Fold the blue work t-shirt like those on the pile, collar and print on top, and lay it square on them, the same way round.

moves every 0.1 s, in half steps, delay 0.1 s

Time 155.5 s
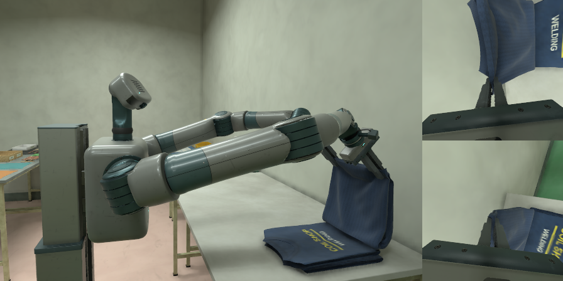C506 R652556497568570520433571480009e551515418 L636556550568570520433571480009e513514575

R482524495 L484524497
R478526495 L478526495
R468528492502498498500 L468528492500500498500
R459530490 L459530490
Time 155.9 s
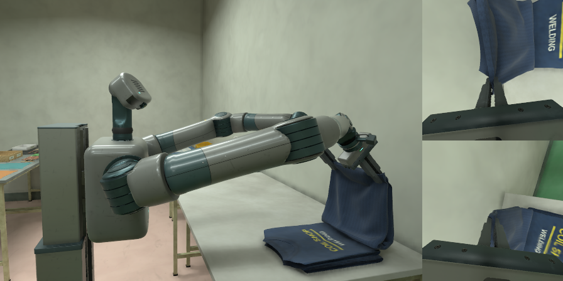C506 R650560496568570520433571480009e551516414 L634560549568570520433571480009e512515578

R449532485 L447532487502500498500
R441534483502500498500 L441534483502500498500e484500533
R437536480 L437536482e484500533
R435538482500500496500 L437538482500500496500e486502531
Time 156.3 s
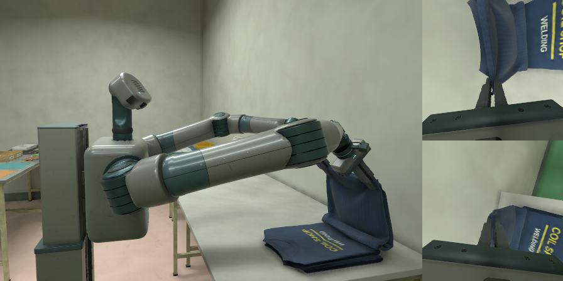C506 R642565494569569521434572480009e550517406 L626565547569569521434572480009e510515584

R437540482 L437542484
R439544483500500496500e496514464 L437544482500500496500
R439546483e496516466 L439546485
R439548483502500496500 L439548483502500498500
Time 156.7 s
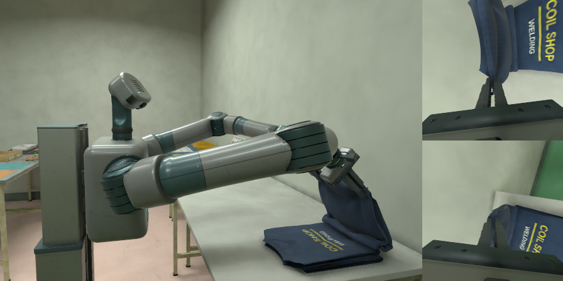C506 R634571492571568521435574480009e549518400 L618571545571568521435574480009e508515588

R437550484e502546464 L439550483502500498500
R439552483502500496500e506570462 L439552483502500496500
R439552483e508592462 L439552483
R441552483502502496500e506600462 L439554483502500496500
